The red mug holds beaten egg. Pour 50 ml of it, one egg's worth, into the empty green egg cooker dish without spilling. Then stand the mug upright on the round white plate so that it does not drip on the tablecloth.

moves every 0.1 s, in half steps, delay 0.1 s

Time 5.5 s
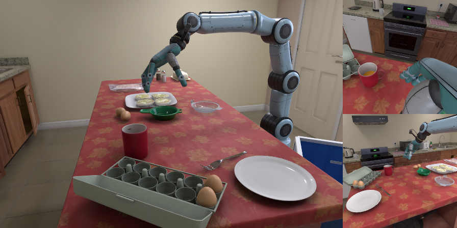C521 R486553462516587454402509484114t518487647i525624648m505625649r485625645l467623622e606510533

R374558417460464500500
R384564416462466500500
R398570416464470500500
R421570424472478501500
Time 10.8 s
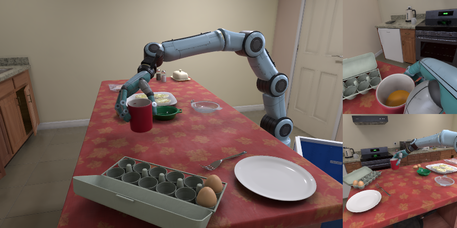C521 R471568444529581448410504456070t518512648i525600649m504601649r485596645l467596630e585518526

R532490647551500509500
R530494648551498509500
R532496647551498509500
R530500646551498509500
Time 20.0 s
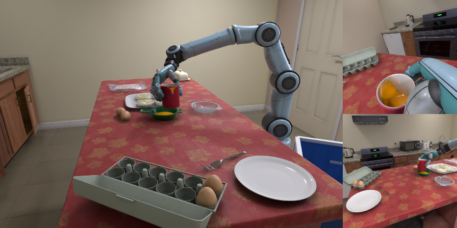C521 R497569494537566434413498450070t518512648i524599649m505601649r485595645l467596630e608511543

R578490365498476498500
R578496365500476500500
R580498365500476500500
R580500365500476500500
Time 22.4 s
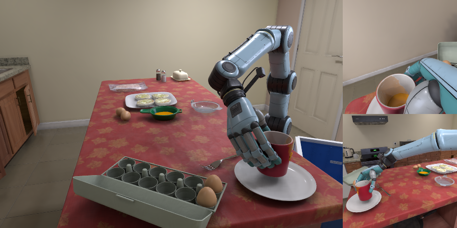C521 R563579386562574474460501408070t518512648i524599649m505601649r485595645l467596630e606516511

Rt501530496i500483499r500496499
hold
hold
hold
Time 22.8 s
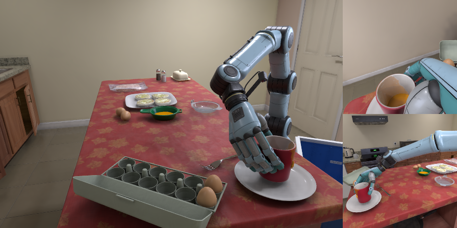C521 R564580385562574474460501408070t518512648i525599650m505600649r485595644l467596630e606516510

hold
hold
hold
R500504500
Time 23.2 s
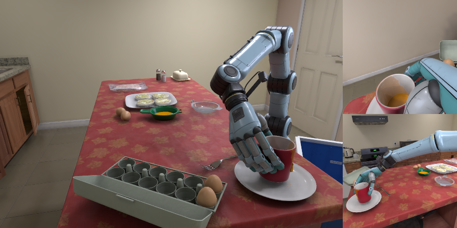C521 R564580385562574474460501408070t518512648i525599650m505600649r485595644l467596630e606516510

R500510500500500498500
R500514500498500498500
R498516502
R498514502498500498500
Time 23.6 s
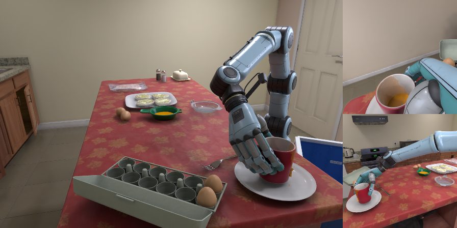C521 R564581385562574474460501408070t518512648i525599650m505600649r485595644l467596630e606516510

R500510502
R500506500
hold
hold
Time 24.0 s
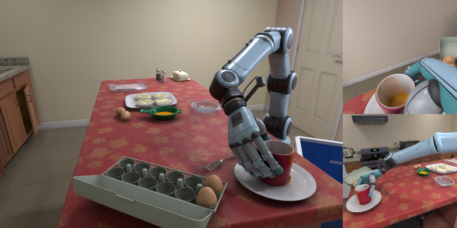C521 R564583385563573473460501408070t518512648i525599650m505600649r485595644l467596630e605516510

hold
hold
R500502500
R500506500
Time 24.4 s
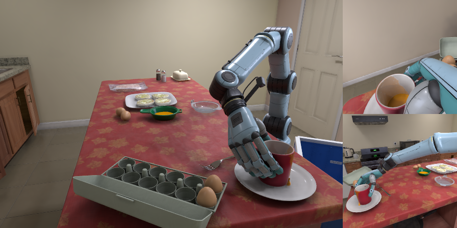C521 R564583385563573473460500408070t518512648i525599650m505600649r485595644l467596630e605517510

R500508500
R500498500
hold
hold
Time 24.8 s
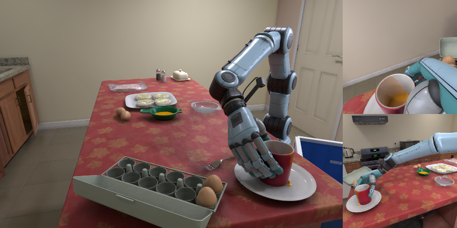C521 R564583385563573473460500408070t518512648i525599650m505600649r485595644l467596630e605517510

hold
hold
hold
hold
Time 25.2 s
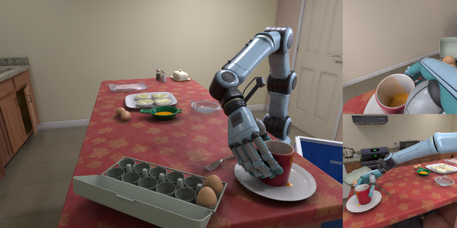C521 R564583385563573473460500408070t518512648i525599650m505600649r485595644l467596630e605517510

R502500500t501528497i499486499m500489498r501497500
Rt500513499i500493499m500495499r500499500
Rt500499500i500501500m501500500r500501500
Rm500501500l500501500
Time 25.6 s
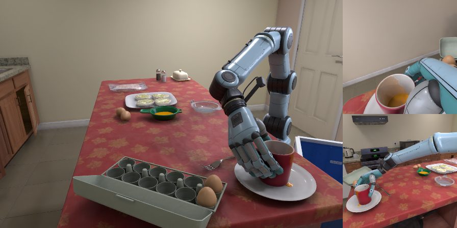C521 R564583385563573473460500408071t518511648i525599649m505601649r485595644l467596630e606517510

Ri500501500m500501500r500501500
Rt500501500i500501500m500501500r500501500l500502500
Rt500499500i500502500m500502500r500502500l500503500
Rt500494500i500506500m500506500r500507500l500507500
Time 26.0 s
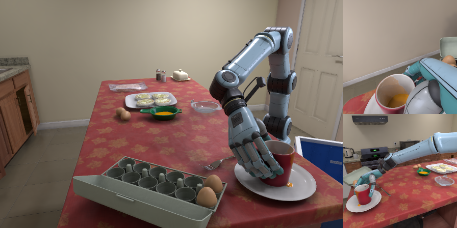C521 R564583385563573473460500408075t518509648i525601649m505602649r485596644l467597630e606516510

Rt500490500i500509500m500508500r500513500l500512498
Rt500493500r500512500l500511498
Rt500497500i500503500m500502500l500507498
Rl500503499
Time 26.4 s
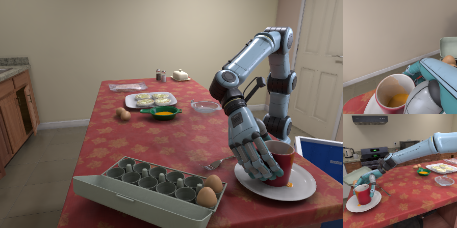C521 R564583385563573473460501408092t518501648i525610650m505610649r485609644l467611628e605517510

Rt500499500i500501500m500501500r500502500l500502499
R496496502t500498500i500502500m500503500r500503500l500504498
R490490505t500499500i500501500m500502500r500502500
R479476510t500497500i500504500m500504500r500504500l499506498
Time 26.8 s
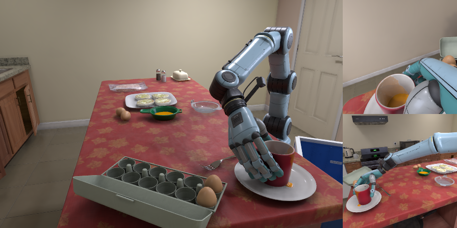C521 R564583385563573473460501408094t517499648i525611650m505612649r485612644l468610628e605516510

R467460516t500499500i500502500m500501500r500501500l499505498
R452440521t500496500i500504500m500504500r500504500l499507497
R441426527t500499500i500501500m500501500r500501500l500503499
R437422527t500496500i500504500m500504500r500505500l500505498
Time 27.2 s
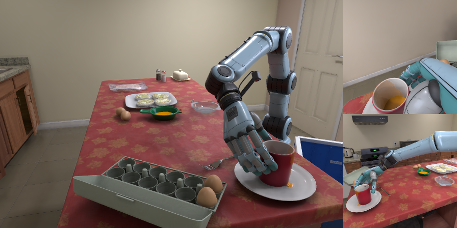C521 R558577388563573473460500408101t517496648i525615650m505615649r485615644l467615627e604516511

R441424527t500498500i500501500m500501500r500501500l500502499
R454440521t501496500i500504500m500505500r500504500l500504498
R467456516t501495500i500504500m500506500r500505500l499505498
R481474508i500504500
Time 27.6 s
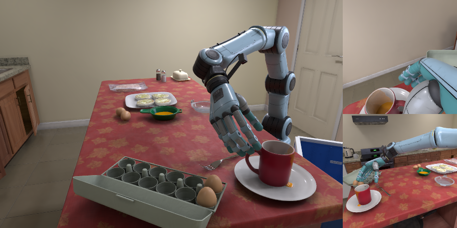C521 R549566392563573473460500409109t518492648i525619650m505619649r485619644l467618625e601516511

R490486505
hold
Rl500502499
Ri500502499
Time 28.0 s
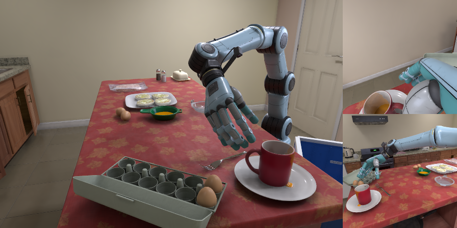C521 R548563392563573473460501408114t518489647i525620650m505622649r485623644l467620624e600516511

hold
Ri500503499
hold
hold
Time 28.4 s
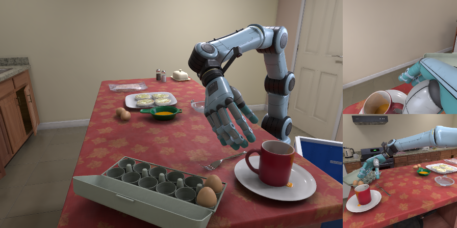C521 R548563392563573473460501408113t518489648i525618650m505622649r485623644l467621623e600516511

hold
hold
hold
hold
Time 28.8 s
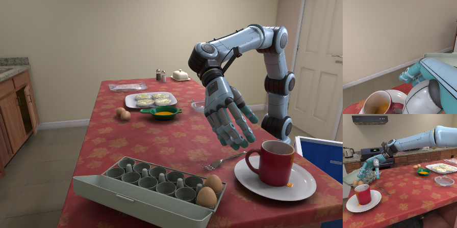C521 R548563392563573473460501408114t518489648i525619650m505622649r485623644l467621623e600516511

hold
hold
hold
hold
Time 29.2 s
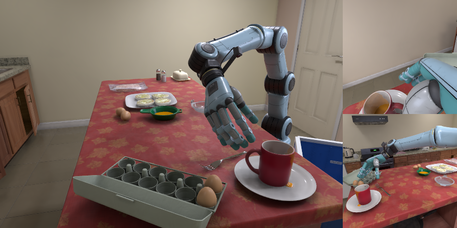C521 R548563392563573473460501408114t518489648i525619650m505622649r485623644l467621623e600516511

hold
hold
hold
hold
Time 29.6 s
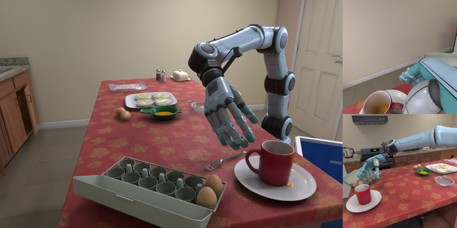C521 R548563392563573473460501408114t518489648i525619650m505622649r485623644l467621623e600516511

done
